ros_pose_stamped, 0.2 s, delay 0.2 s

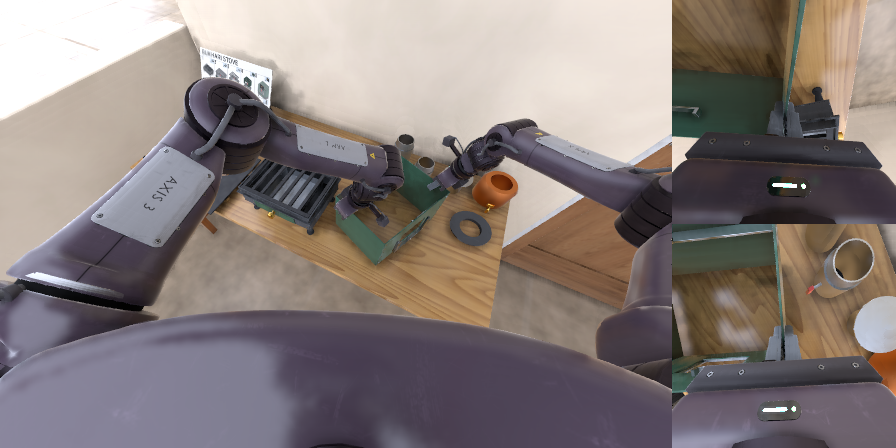R 637 -307 154, 27 25 -93, 66 -75 0, 3. L 521 -13 153, 27 24 -93, -66 75 0, 3. Base. Camera 127 -1 754, 50 2 -87, 4 -100 0
right_pose: {position: {x: 0.6371, y: -0.3072, z: 0.1535}, orientation: {x: -0.919, y: -0.348, z: -0.175, w: 0.069}}
right_gripper: {position: 0.0029}
left_pose: {position: {x: 0.5211, y: -0.0134, z: 0.1533}, orientation: {x: -0.348, y: 0.919, z: 0.068, w: 0.173}}
left_gripper: {position: 0.0029}
base: {forward: 0.0000, left: 0.0000, turn_left: 0.000}

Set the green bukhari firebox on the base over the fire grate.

right_pose: {position: {x: 0.6290, y: -0.3092, z: 0.2434}, orientation: {x: -0.925, y: -0.327, z: -0.182, w: 0.062}}
right_gripper: {position: 0.0000}
left_pose: {position: {x: 0.5288, y: -0.0092, z: 0.2411}, orientation: {x: -0.324, y: 0.927, z: 0.061, w: 0.180}}
left_gripper: {position: 0.0003}
base: {forward: 0.0001, left: 0.0000, turn_left: 0.000}
